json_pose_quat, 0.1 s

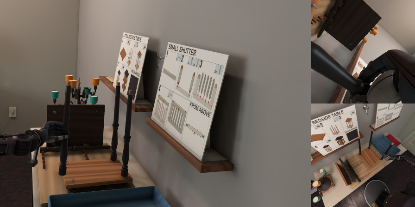R 392 -316 258, 100 3 -3, -3 100 5, 19, tips 14 22 104, 18 51 105, 4 56 105, -10 53 103, -22 51 91. Base. Camera 66 -1574 707, 48 85 -23, 88 -47 9
{"arm": {"position": [0.392, -0.316, 0.258], "rotation": [0.695, 0.007, 0.718, 0.030], "gripper": 0.019, "thumb": [0.014, 0.022, 0.104], "index": [0.018, 0.051, 0.105], "middle": [0.004, 0.056, 0.105], "ring": [-0.010, 0.053, 0.103], "little": [-0.022, 0.051, 0.091]}, "base": [0.000, 0.000, 0.000]}

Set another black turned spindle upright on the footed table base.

{"arm": {"position": [0.396, -0.315, 0.256], "rotation": [0.697, 0.006, 0.717, 0.028], "gripper": 0.004, "thumb": [0.012, 0.047, 0.094], "index": [0.017, 0.042, 0.101], "middle": [0.004, 0.048, 0.102], "ring": [-0.010, 0.047, 0.100], "little": [-0.022, 0.050, 0.091]}}
